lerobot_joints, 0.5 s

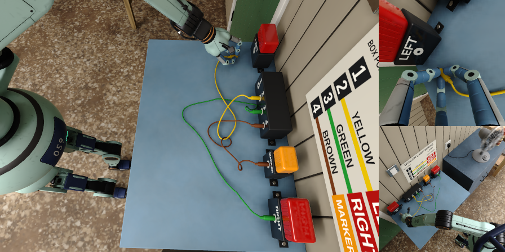R joints -34 57 79 75 -20 119, 644 366 20, 70 13 -71, -69 -14 -71, 9, tips 0 -12 143, 12 4 144, -12 4 144. Torso joints 285. Base. Camera 491 -191 628, -1 39 -92, 100 3 0
{"j1.pos": -33.6, "j2.pos": 57.3, "j3.pos": 78.5, "j4.pos": 75.0, "j5.pos": -19.7, "j6.pos": 119.3, "grip.pos": 6, "thumb_x.pos": 0.0, "thumb_y.pos": -11.7, "thumb_z.pos": 142.7, "index_x.pos": 12.5, "index_y.pos": 4.3, "index_z.pos": 144.0, "middle_x.pos": -11.8, "middle_y.pos": 4.4, "middle_z.pos": 143.9, "t1.pos": 285.3, "forward.pos": 0.0, "left.pos": 0.0, "turn_left.pos": 0.0}

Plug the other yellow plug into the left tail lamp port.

{"j1.pos": -33.2, "j2.pos": 58.2, "j3.pos": 76.3, "j4.pos": 78.0, "j5.pos": -19.1, "j6.pos": 115.8, "grip.pos": 14, "thumb_x.pos": 0.0, "thumb_y.pos": -19.5, "thumb_z.pos": 146.3, "index_x.pos": 16.5, "index_y.pos": 9.4, "index_z.pos": 146.0, "middle_x.pos": -16.5, "middle_y.pos": 9.6, "middle_z.pos": 145.9, "t1.pos": 285.3, "forward.pos": 0.0, "left.pos": 0.1, "turn_left.pos": 0.0}
